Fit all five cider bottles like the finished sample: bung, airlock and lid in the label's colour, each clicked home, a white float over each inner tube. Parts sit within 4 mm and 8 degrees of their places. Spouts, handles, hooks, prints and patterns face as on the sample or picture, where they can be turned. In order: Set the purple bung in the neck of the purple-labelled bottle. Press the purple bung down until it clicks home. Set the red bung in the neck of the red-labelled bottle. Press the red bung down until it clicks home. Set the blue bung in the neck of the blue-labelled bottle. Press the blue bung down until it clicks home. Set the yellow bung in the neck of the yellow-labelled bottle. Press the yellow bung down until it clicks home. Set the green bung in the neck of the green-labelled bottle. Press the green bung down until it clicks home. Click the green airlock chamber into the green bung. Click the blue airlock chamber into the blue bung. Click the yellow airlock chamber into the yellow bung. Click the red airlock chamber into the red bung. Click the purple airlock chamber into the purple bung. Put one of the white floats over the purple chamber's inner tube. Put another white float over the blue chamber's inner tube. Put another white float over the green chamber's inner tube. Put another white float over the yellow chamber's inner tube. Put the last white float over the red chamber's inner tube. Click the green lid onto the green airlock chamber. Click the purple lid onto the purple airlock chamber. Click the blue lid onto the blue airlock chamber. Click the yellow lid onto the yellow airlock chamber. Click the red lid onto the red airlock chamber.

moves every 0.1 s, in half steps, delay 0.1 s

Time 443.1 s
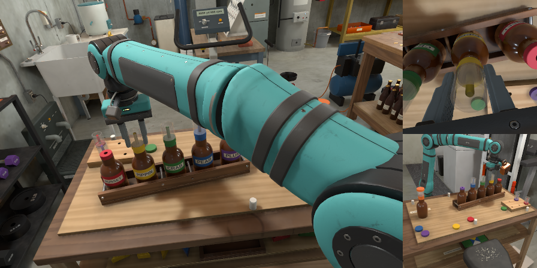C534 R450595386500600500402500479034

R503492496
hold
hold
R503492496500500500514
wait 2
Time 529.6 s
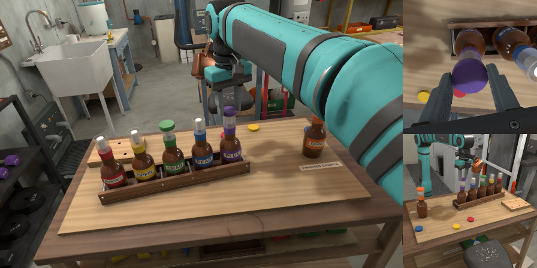C534 R513584400500600500407500463041

R502502498502552500500
R503502496502550500500
R503502496500536500500
hold
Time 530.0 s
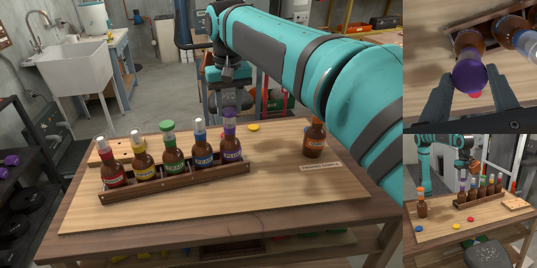C534 R513585400500600500400500491041

hold
R500498498
hold
hold
R502510498
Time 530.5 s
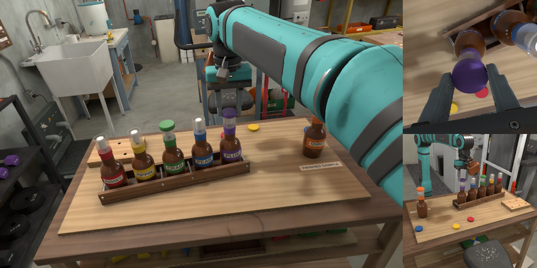C534 R513586400500600500400500500041

R502522498
R502530498
R502532498
R500534498
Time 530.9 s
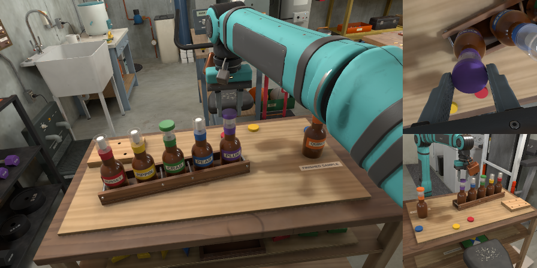C534 R513586400499600501400499500041

hold
R500524498
R500512498
R500502498
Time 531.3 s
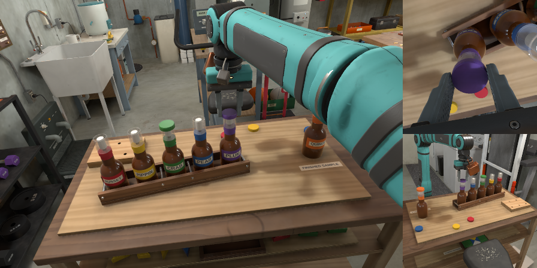C534 R513586400499600501400499500041

R502494498
hold
R502492498
hold
hold
R503492496500500500514
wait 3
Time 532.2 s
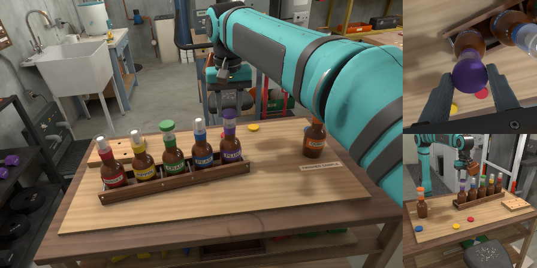C534 R513586400500600500400500500041

hold
hold
R500496500
R500484500
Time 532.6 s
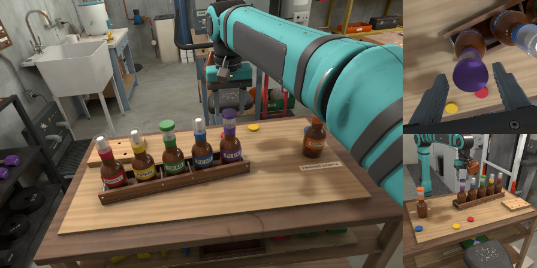C534 R513585400500600500400500500055

R502468500
R512454502
R527450510
R555464525502496500500
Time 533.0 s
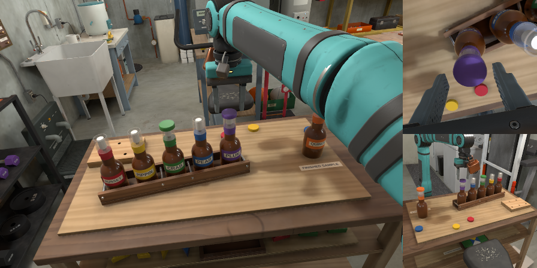C534 R513582401500600500400500500055

R583482540502494500504
R605506551500490498500
R616522557500490498500
R620532560500488498500
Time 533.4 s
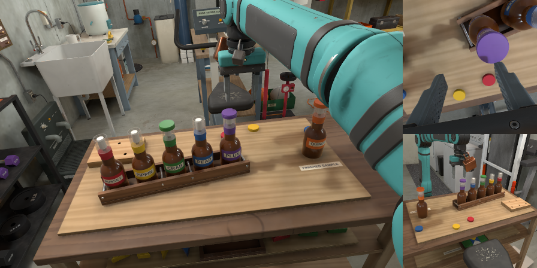C534 R524578406500600500400500497059

R622536560500488500500
R624536560500486500500
R624536560500486500500
R624538560500486498500
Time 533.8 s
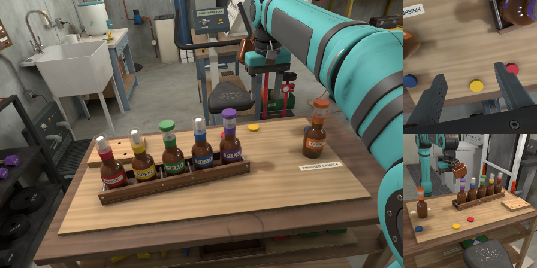C534 R543584416500600500400500490059

R622536560502486498500
R622536560502486498500
R622536560502486500500
R622540560500486500500
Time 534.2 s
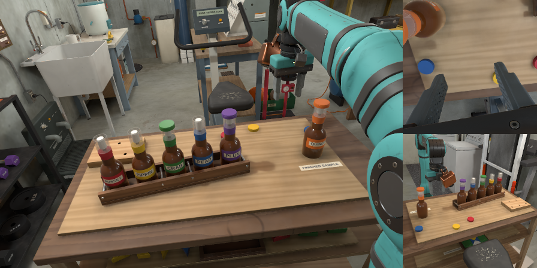C534 R562590426500600500402500483059

R618546560500486498500
R607564554500488498500
R592582545500490498500
R566604531
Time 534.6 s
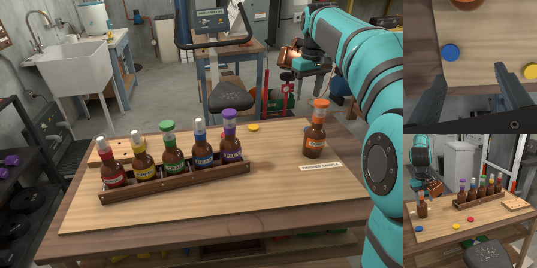C534 R581597436500600500403500475059

R542616519
R519612509
R506600501
R500576500
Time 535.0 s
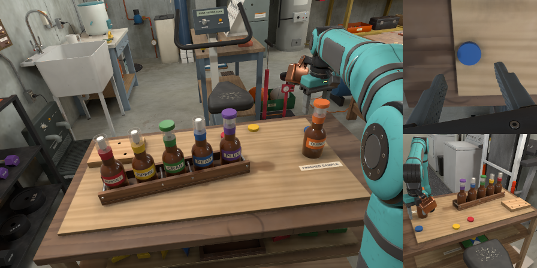C534 R590615440500600500404500473059

R498554498
R498530498
R498514498500498500500
hold
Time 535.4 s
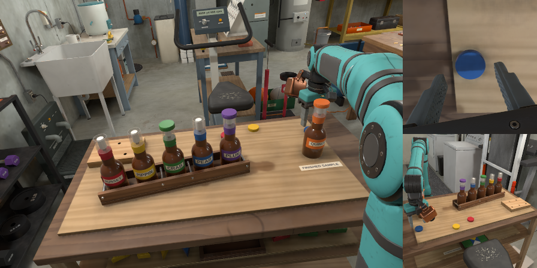C534 R590626440500600500404500473059

hold
hold
R500496498
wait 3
R498496500
hold
hold
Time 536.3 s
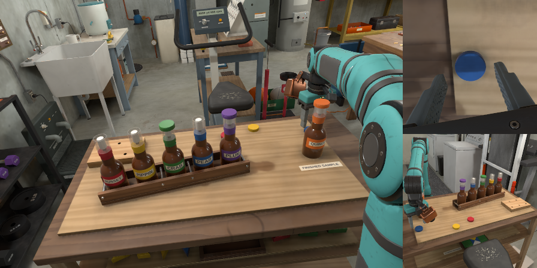C534 R590626440500600500404500472059

hold
R500510498
R500522498
R500534498
R498536498
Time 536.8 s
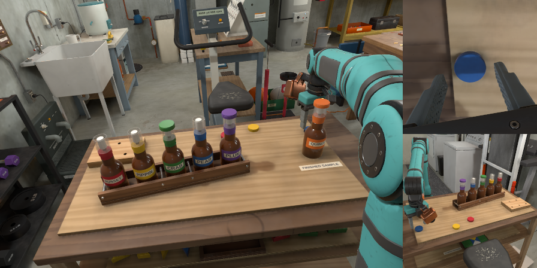C534 R590628441500600500404500472059

R499528496
R498518498
hold
hold
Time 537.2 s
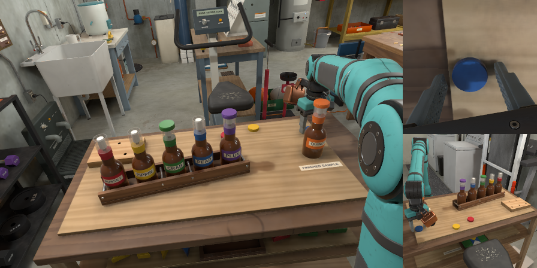C534 R590633440500600500404500472059

R500500498
R500498498500500500460
R500498498500500500460
R500498498502500500460
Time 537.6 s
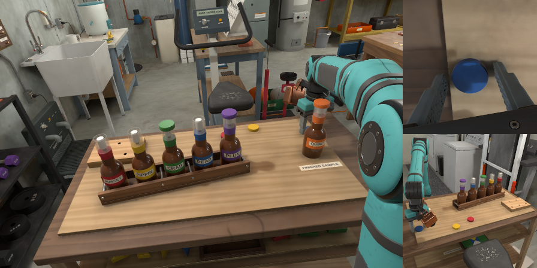C534 R590633440500600500404500472046

R498498498502500500460
hold
hold
R500492498
R500480498
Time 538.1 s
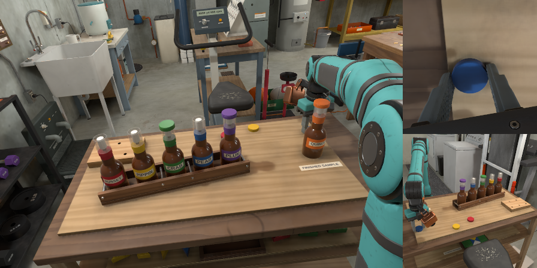C534 R590633440500600500404500472041

R500462498
R500442498
R498416498500498500500
R496388497
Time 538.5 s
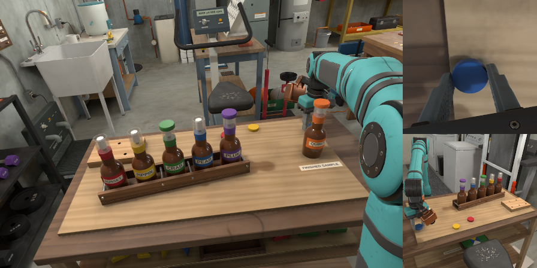C534 R590629440500600500404500472041

R483370491498496500500
R462364482498494500500
R434376469500494500500
R406398456500492500500
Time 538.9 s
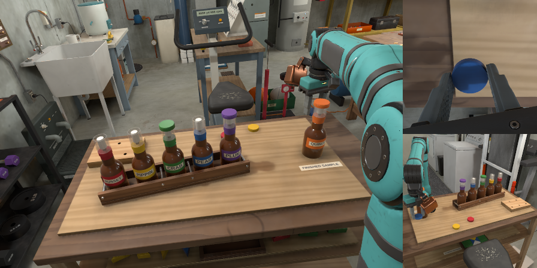C534 R588611439500600500405500470041

R385418445
R374438441500492500500
R368446438500492500500
R368450438500492500500
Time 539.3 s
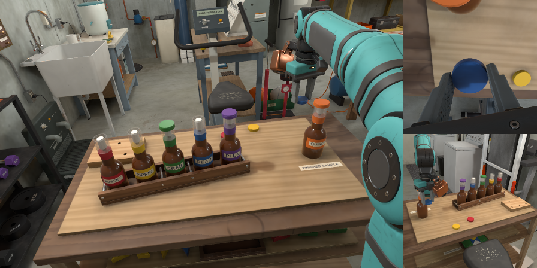C534 R572596432500600500406500467041

R368450436500492502500
R368450436500492502500
R368450436500492502500
R366450438500492502500
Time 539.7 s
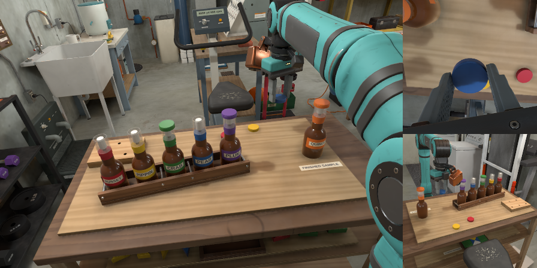C534 R551589423501600500407501462041

R366450438500494502500
R368450438500494502500
R368450436500494502500
R368450436500492502500
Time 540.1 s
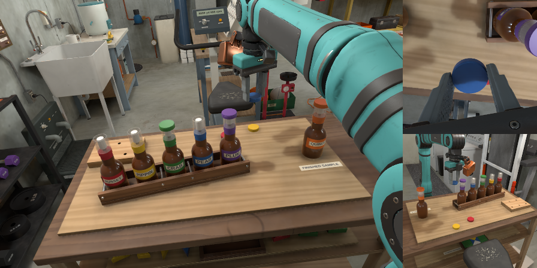C534 R530581413500600500409501459041

R368450438
R368450438500494500500
R376462441500494500500
R387482445
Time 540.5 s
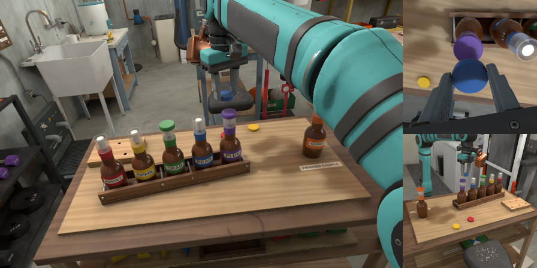C534 R506573402501600501411501455041

R414502458500496502500
R446520473
R474524486
hold
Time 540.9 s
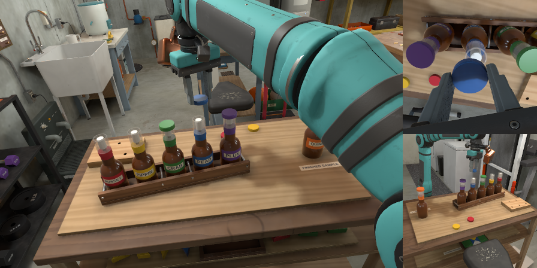C534 R493572396501600500412501453041

hold
hold
R500498498
hold
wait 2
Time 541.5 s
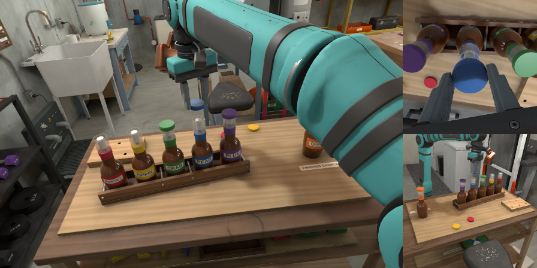C534 R492575396500600500412500453041

hold
R505498497
hold
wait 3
R500510498
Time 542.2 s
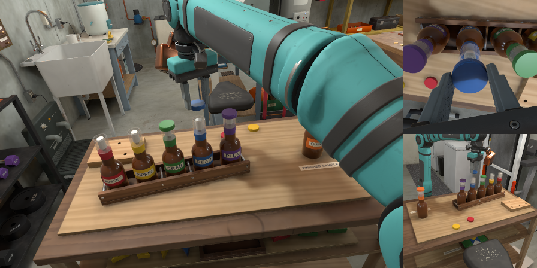C534 R492575396500600500412500453041

R500522498
R500538498
R502546498
R503542496500508500500
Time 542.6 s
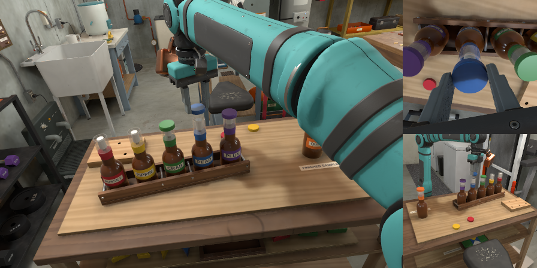C534 R492579396500600500412500453041

R503528496500516500500
R503516496500530500500
R502506498500540500500
R502504498500548500500
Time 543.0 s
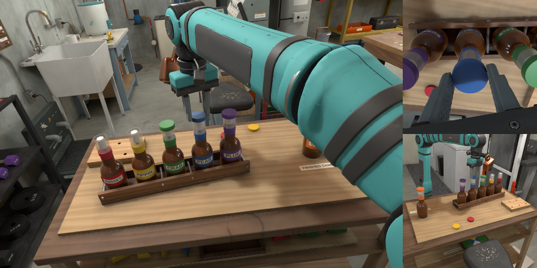C534 R492584396500600500408500462041

R502502498500552500500
R501504496500552500500
R501504496500550500500
R501502496502536500500
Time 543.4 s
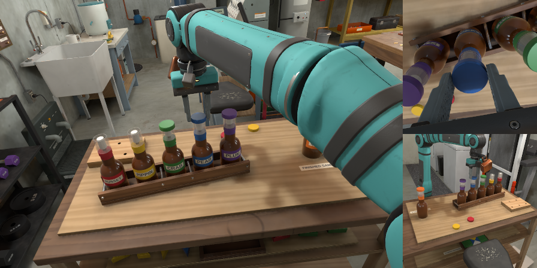C534 R492585396500600500401500489041

R502500498
hold
R502496498500502500500
hold
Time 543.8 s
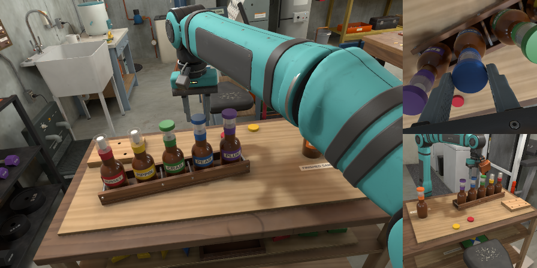C534 R492586396500600500400500501041

hold
hold
R500510498
R500522498
R500530498
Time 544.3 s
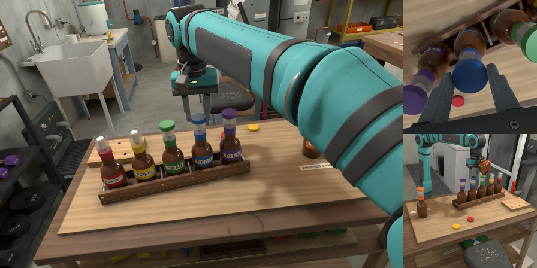C534 R492586396500600500400500502041

R500534498
R500536500
R500534500
R500524500
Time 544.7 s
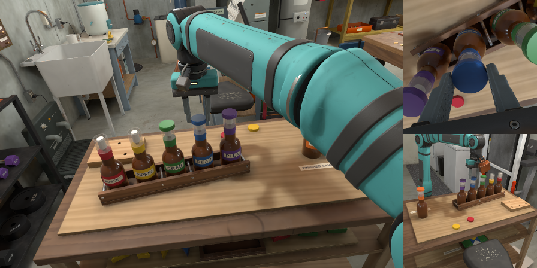C534 R492586395500600501400500502041

R500512500
R500502500
R500496498
R500494498
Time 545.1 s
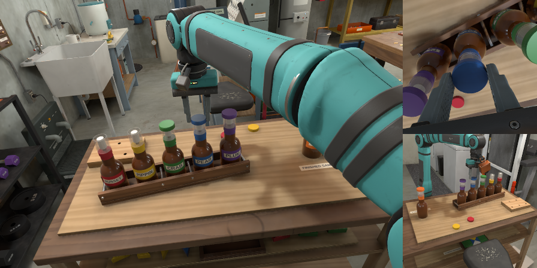C534 R492586396500600500400500502041

hold
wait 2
R502494498502500500514
hold
hold
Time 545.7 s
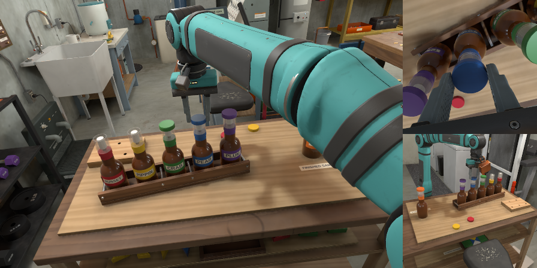C534 R492586396500600500400500502042

hold
R500490498
R500474498
R504456501
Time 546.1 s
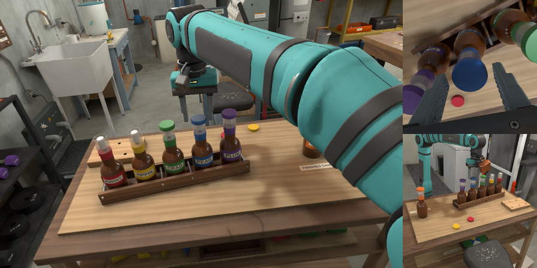C534 R492585396500600500400500502055

R511442506
R526444525500498500500
R545460548
R565490571500496500504
